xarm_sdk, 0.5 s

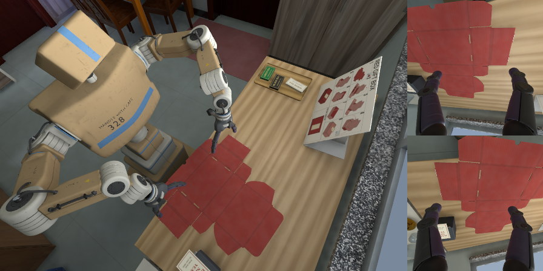R 464 -185 183, 19 15 -97, 11 98 17, 126, tips 0 -74 146, 0 74 147. L 511 142 182, 15 -19 -97, 16 97 -17, 126, tips 0 75 146, 0 -74 147. Base. Camera 701 -179 962, -32 33 -89, 83 54 -10
right.set_servo_cartesian([463.8, -185.1, 182.6, 170.1, 10.0, 171.9])
right.set_gripper_position(850)
right.move_thumb(0.0, -74.4, 146.1)
right.move_index(0.0, 73.6, 146.7)
left.set_servo_cartesian([511.1, 142.0, 181.7, -170.0, 10.0, 172.2])
left.set_gripper_position(850)
left.move_thumb(0.0, 74.6, 146.0)
left.move_index(0.0, -74.0, 146.6)
base.move(0.0, 0.0, 0.0)

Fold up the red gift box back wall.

right.set_servo_cartesian([463.5, -184.8, 165.8, 170.2, 10.0, 171.9])
left.set_servo_cartesian([511.3, 141.4, 164.2, -170.1, 10.0, 172.2])
base.move(0.0, -0.3, 0.0)
